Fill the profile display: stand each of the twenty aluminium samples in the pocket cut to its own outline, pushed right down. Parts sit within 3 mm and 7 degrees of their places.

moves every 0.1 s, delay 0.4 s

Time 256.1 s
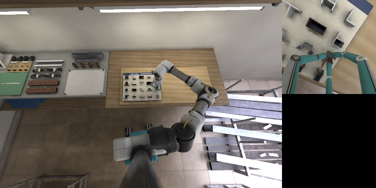C569 R536767372505600502600495502018t500487699i514508699m486509700e607687322

R499503499
hold
hold
hold
R499503499
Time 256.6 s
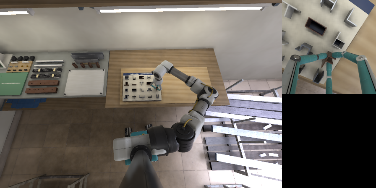C569 R536768372505600502600495502018t500487699i514508699m486508700e606688322

R499506499
R499507499
R499504499t500501500i494499499m506498499
Ri498500500m502499500
Rt500499500i501500500m499500500
Rt500498500i501500500m499501500
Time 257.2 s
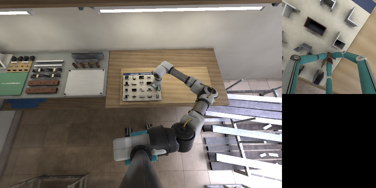C569 R536770372505600502600495502018t500487699i514508699m486508699e606689322

Rt500497500i501501500m498501500
Rt500497500i502502500m498502500
Rt500494500i504503500m496503500
Rt500494500m497502499
hold
hold
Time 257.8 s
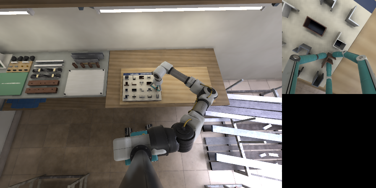C569 R536771372505600502600495502021t500485699i516509700m484509700e606689322

hold
R499499498
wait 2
R501491499
R504481499
R514463502
